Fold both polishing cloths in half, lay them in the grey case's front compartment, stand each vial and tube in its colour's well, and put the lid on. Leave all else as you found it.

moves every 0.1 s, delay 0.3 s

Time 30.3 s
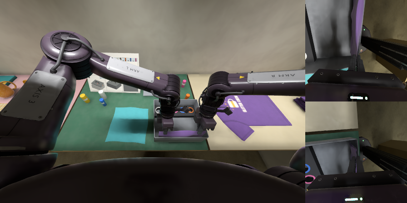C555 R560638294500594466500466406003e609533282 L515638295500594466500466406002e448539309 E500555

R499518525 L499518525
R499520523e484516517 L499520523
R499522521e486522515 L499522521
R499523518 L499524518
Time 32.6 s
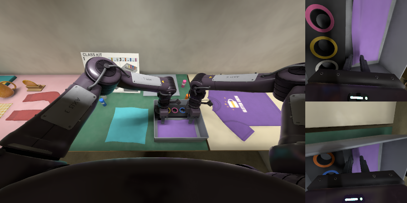C555 R559661319500594466500466406022e597550296 L515661319500594466500466406022e460554307 E500555

R499498499 L499481498
R499490498 L498469499
R498480498 L495460499501500500503
R494469499 L485458498502501500500
R487461498501500499504 L473462498503501500506
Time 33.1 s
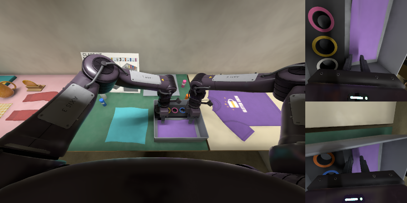C555 R559660318500594466500466406022e598549295 L515655319500594466500466406022e457549308 E500555

R474461498503501499500 L462475499504501500500e463476499
R464467498504501500508e491485504 L454488500505501500510
R456476498505501500500e483483509 L450496500506502500500
R452486498506501500504e476486513 L449499500506502500504
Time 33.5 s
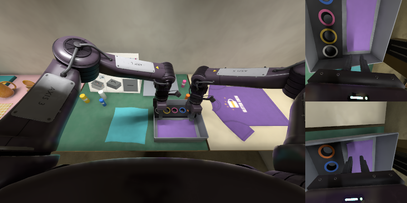C555 R555646319500595468500468405022e599542294 L506638319500595470499470405024e442537308 E500555

R450493497506501500500e474495515 L450500500506501500500
R449497497506502500504e471501516 L451500500506501500504
R449500497506502500500 L450500500506502500500
R449500498507501500504 L450499500506502500504
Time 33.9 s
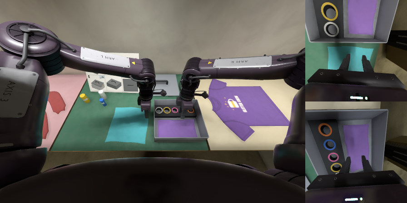C555 R536637318500597476498476403034e590537299 L485636319500598479497479402036e423532305 E500555

R449500498507501500500 L451499500506501500500
R449502497506502500504 L451501499506501500504e459507476
R450506497506502500500 L452504499506501500500e460512474
R452511498507501500503 L454509500506501500500e463517473
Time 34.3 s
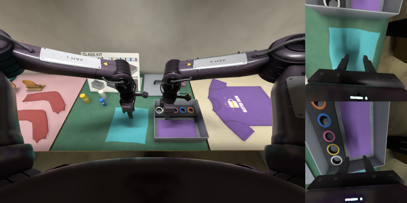C555 R513636318500599486496486401042e575538305 L463636320500599488494488401044e404530295 E500555

R457521498506501500500 L462521500505501500500e472525479
R464530498505501500500 L473534499504501501500e482533488
R476537499504501501500 L486540500e493536498
R488540499 L496540500e501531505
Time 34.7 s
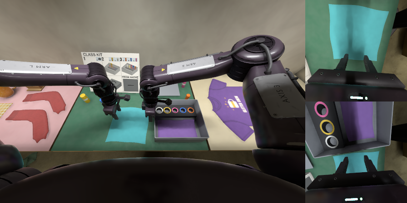C555 R491641317500600495493495400049e556543309 L442640320501600497493497400048e387538284 E500555

R496533499501500500500 L501531500
R500522499 L502521499
R501511498 L500510498
hold
